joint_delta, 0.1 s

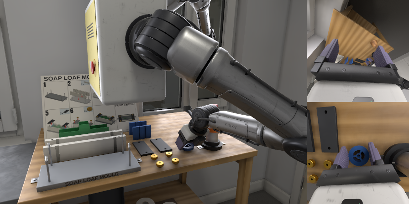R joints 55 33 -103 130 -136 50 4, 249 7 23, -8 58 -81, 99 14 0, 53. L joints 133 -17 146 99 46 53 -24, 533 320 277, 0 0 -100, 36 -93 0, 94. Torso joints 503. Base. Camera -162 -673 387, 36 90 -24, 93 -37 0

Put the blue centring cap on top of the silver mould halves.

R516502527539513538534490 B500500500
